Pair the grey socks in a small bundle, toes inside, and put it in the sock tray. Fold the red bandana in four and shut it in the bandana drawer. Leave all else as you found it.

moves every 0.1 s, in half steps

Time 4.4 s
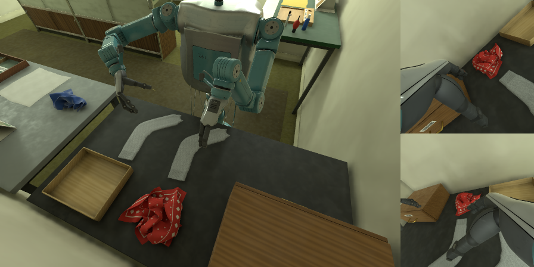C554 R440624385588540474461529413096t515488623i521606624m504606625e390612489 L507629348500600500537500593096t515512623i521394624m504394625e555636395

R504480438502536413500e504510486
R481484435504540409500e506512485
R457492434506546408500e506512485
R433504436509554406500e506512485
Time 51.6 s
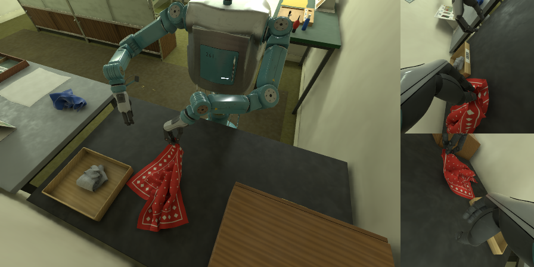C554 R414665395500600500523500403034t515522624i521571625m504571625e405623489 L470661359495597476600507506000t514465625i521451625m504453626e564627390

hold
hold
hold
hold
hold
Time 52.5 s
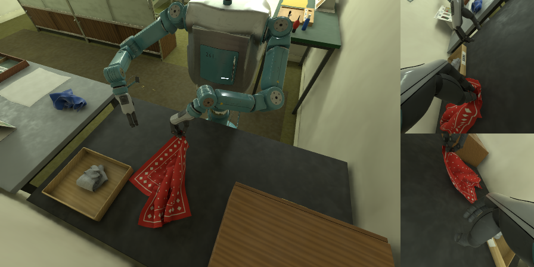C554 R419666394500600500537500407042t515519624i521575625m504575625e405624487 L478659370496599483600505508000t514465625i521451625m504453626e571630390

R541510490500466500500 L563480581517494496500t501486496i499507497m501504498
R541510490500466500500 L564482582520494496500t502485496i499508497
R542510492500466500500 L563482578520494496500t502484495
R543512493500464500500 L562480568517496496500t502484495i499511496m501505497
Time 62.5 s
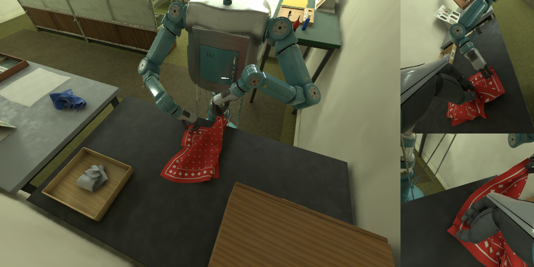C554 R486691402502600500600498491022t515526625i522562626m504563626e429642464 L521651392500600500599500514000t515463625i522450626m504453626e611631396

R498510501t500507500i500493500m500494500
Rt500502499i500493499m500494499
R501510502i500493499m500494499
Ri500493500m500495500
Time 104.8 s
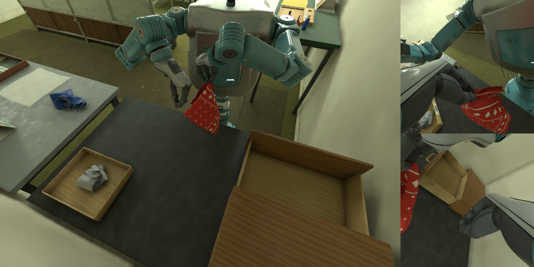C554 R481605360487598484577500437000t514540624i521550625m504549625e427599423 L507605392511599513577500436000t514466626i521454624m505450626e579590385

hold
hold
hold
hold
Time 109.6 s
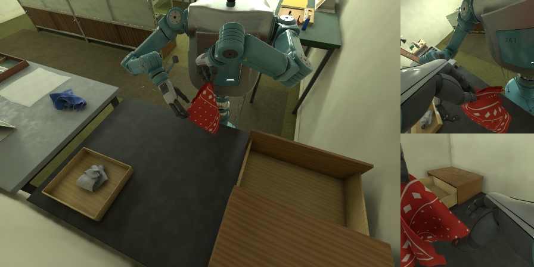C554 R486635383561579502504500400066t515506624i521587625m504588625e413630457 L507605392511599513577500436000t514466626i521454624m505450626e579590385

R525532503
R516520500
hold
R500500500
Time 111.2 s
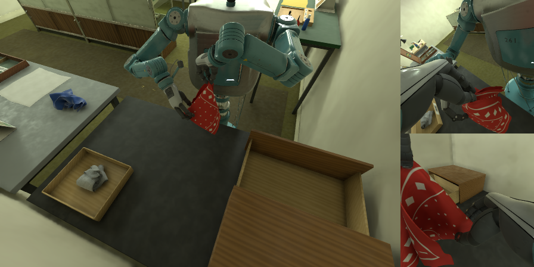C554 R489639383562579502504500400034t516521624i521570625m504569626e415633457 L507605392511599513577500436000t514466626i521454624m505450626e579590385

Rt500504500i500495500m500494500
Rt500504500i500495500m500494500
Rt500504500i500495500m500494500
Rt499504500i500495500m500494500
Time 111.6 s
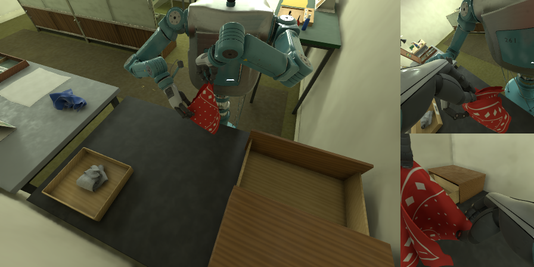C554 R489639383562579502504500400022t516525624i521564625m504562626e415633457 L507605392511599513577500436000t514466626i521454624m505450626e579590385

Rt499505500i500495500m500494500
Rt500505500i500495500m500494500
Rt500505500i500495500m500494500
Rt500505500i500495500m500494500
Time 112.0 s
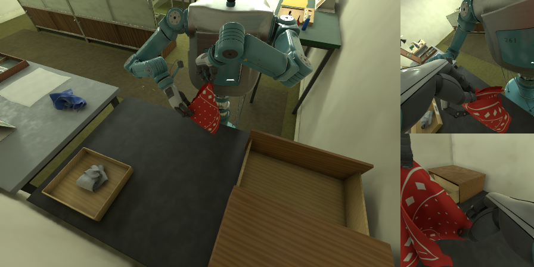C554 R489639383562579502504500400010t515531624i521558626m504554626e415633457 L507605392511599513577500436000t514466626i521454624m505450626e579590385

Rt500505500i500494500m500494499
Rt500505500i500494500m500494499
Rt500505500i500494500m500495500
Rt500506500i500493499
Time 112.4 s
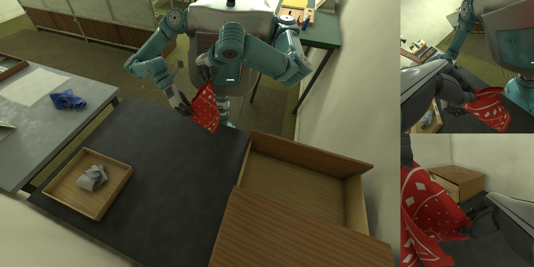C554 R489639383562579502504500400002t515534625i521553626m504549626e415633457 L507605392511599513577500436000t514466626i521454624m505450626e579590385

Rt500507499
Ri499494498m500496498
Rt501513496i499492497m501494497
Rt501518494i498488495m501493496
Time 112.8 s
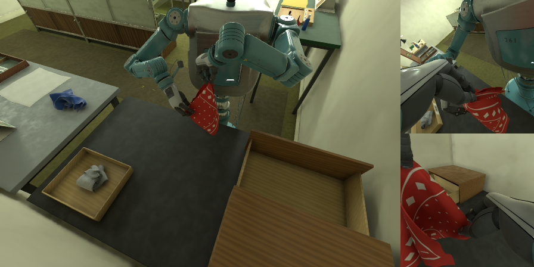C554 R489639383562579502504500400001t515534626i522551626m504549627e415633457 L507605392511599513577500436000t514465626i521454624m505450626e579590385

Rt502519494m501492496
hold
hold
hold
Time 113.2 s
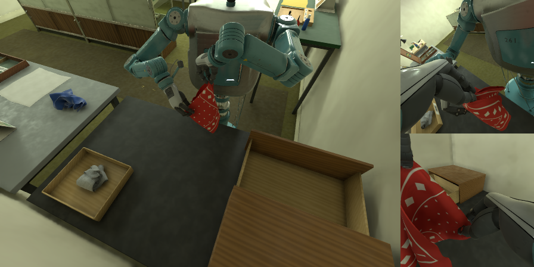C554 R489639383562579502504500400001t515534626i520551626m504550627e415633457 L507605392511599513577500436000t514465626i521454624m505450626e579590385

hold
hold
hold
hold
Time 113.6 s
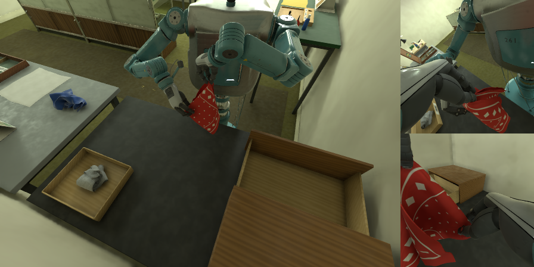C554 R489639383562579502504500400001t515534626i520551626m504550627e415633457 L507605392511599513577500436000t514465626i521454624m505450626e579590385

R499500498
R498492491498494507500
R495480484493488513500 L499500498e503492500
R492474478489482519500 Le507482499
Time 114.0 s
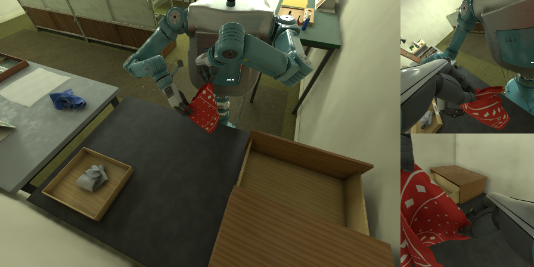C554 R488636381556583503510497401001t515534626i520551626m504550627e416631454 L507605392511599513577500436000t514465626i521454624m505450626e579589385

R491470476489478522500
R491468473489478522500 L500498497
R490468472489478522500
R490468475489478522500
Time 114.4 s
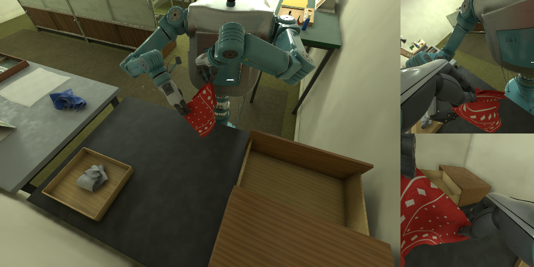C554 R485630375541591504527492404001t515534626i520551626m504549627e417625445 L507605392511599513577500436000t514465626i521454624m505450626e579588385

R491468476488478523500
R493468475488478523500 L499500498
R494466477488478523500
R496464480488478523500
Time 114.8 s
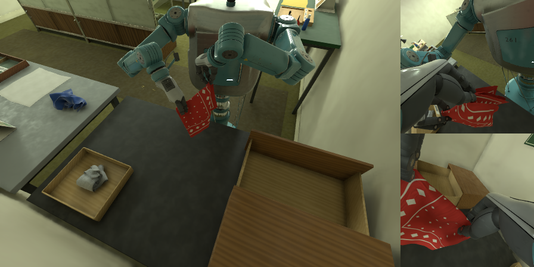C554 R483623370524597501544490411001t515534626i520551626m504549627e419618437 L507605391511599513577500436000t514465626i521454624m505450626e579588385

R498464481488478523500 L499500498
R501464482489478524500
R501462482489478524500
R500460484488476523500
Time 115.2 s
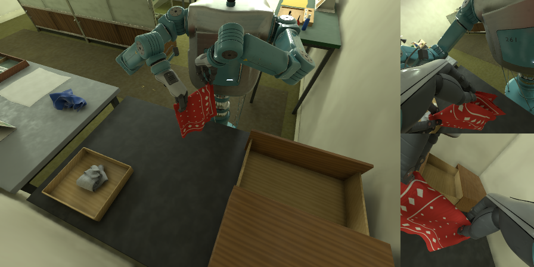C554 R482615366507600496560493421001t515534626i520551626m504549627e422610430 L506605391511599513577500436000t514465626i521454624m505450626e579588385

R501462486488476523500 L499500498
R501462486488478523500
R501464486488478523500
R500470487491482520500
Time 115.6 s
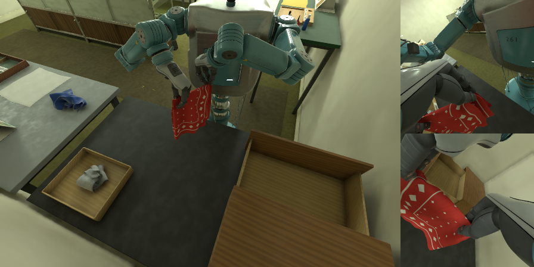C554 R482607363491599487574498433001t516534626i520551626m504549627e425602425 L506605391511599513577500436000t514466626i521454624m505450626e579587385

R501476489493486513500
R501486494496492508500 L499500498
hold
hold
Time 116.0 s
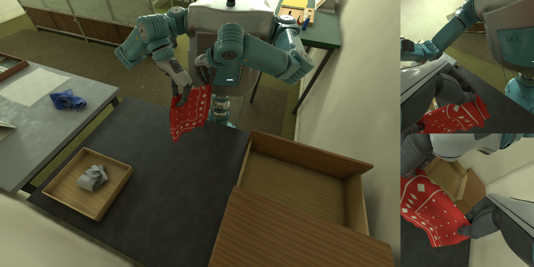C554 R482605361487598484577500436001t516534626i520551626m504548627e427598423 L506605391511599513577500436000t513465626i521454624m505450626e578587385

hold
hold
hold
hold
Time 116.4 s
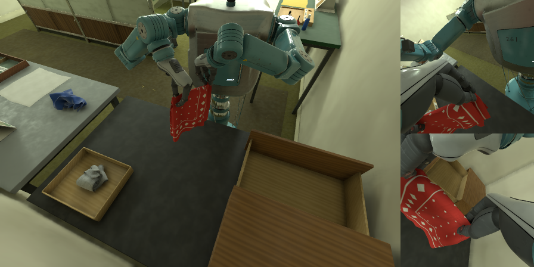C554 R482605361487598484577500436001t516534626i520551626m504548627e427599423 L506605391511599513577500436000t513465626i521454624m505450626e578587385

hold
hold
hold
hold
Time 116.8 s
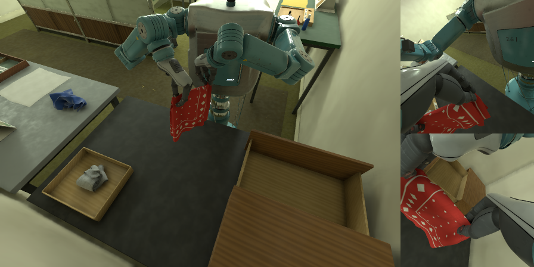C554 R482605361487598484577500436001t516534626i520551626m504548627e427599423 L506605391511599513577500436000t513465626i521454624m505450626e578587385

hold
hold
B503503503
B510510511
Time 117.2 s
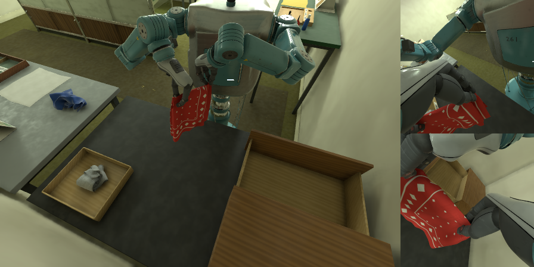C554 R483605361487598484577500437001t516534626i520551626m504548627e428599423 L507605390511599513578499437000t513465626i521454624m505450626e579587385

B520519522
L506502495 B529529532
B535536540
B539541545
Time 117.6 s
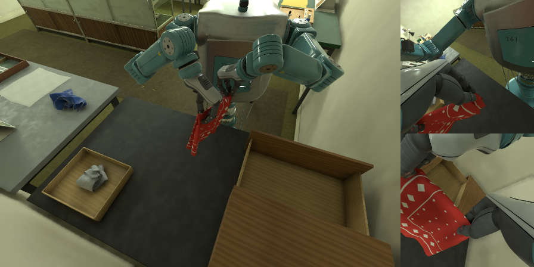C554 R508605340489598483584500445001t516534626i520551626m504548627e443599400 L528605372510599514584499446000t513465626i521454624m505450626e597587376

B542543548
B542543547
B539540545
B534535539
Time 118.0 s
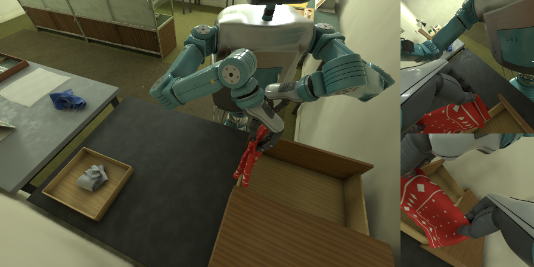C554 R545605316491598482591500458001t516534626i520551626m504548627e472599366 L561605351507599516591500458000t513465626i521454624m505450626e628588365

B527528531
B519519522
B509510511
hold
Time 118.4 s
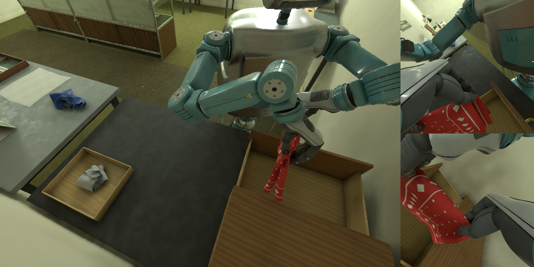C554 R560605309492598481593501463001t516534626i520551626m504548627e489598351 L574605344506599516593500463000t513465626i521454624m505450626e644588361

hold
hold
hold
hold
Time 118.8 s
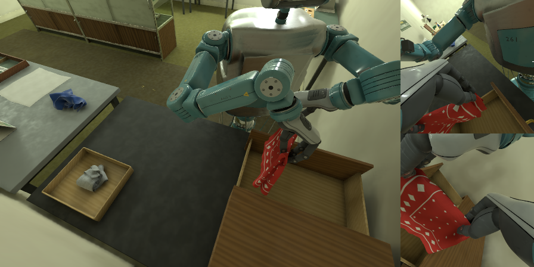C554 R559605310492598481593500463001t516534626i520551626m504548627e488599352 L573605345507599516593500463000t513465626i521454624m505450626e644587362

hold
hold
hold
hold
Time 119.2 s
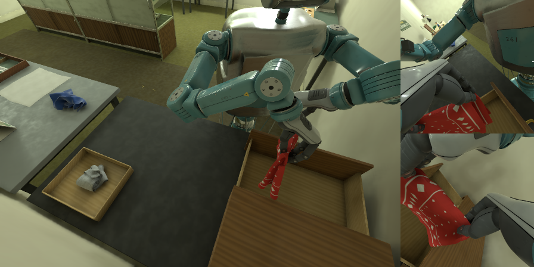C554 R559605310492598481593500463001t516534626i520551626m504548627e488599352 L573605345507599516593500463000t513465626i521454624m505450626e644587362

hold
hold
hold
hold
